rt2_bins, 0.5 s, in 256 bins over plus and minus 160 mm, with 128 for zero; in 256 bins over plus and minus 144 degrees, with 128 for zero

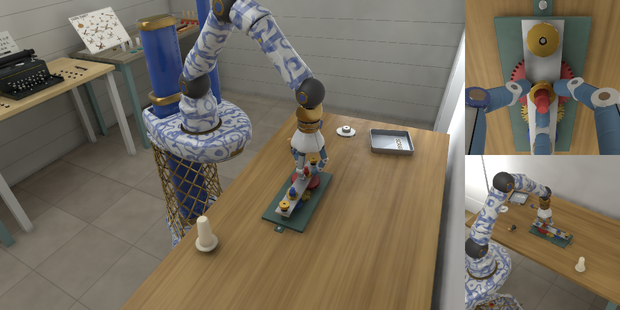R 523 73 901, 0 0 -100, 99 -14 0, 30, tips 0 -24 146, 20 12 146, -20 12 146. Base. Camera 1027 -524 1504, -68 46 -57, 60 79 -8

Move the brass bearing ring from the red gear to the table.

0 128 128 133 128 128 128 233 128 130 127 125 126 127 131 127 127 128 128 128
